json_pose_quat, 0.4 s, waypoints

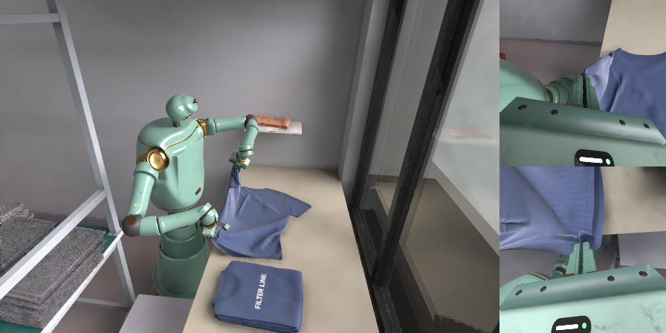R 371 -255 924, -6 43 -90, 17 -89 -43, 4. L 283 222 1025, -48 36 -80, 87 19 -45, 4. Base. Camera 896 -1243 1877, -29 83 -47, 94 33 1
{"right": {"position": [0.371, -0.255, 0.924], "rotation": [0.221, -0.971, -0.090, 0.012], "gripper": 0.004}, "left": {"position": [0.283, 0.222, 1.025], "rotation": [0.315, -0.637, -0.703, 0.032], "gripper": 0.004}, "base": [0.000, 0.000, 0.000]}

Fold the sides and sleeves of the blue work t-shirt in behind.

{"right": {"position": [0.361, -0.258, 0.917], "rotation": [0.217, -0.971, -0.095, 0.021], "gripper": 0.006}, "left": {"position": [0.268, 0.219, 1.029], "rotation": [0.324, -0.636, -0.700, 0.036], "gripper": 0.005}}
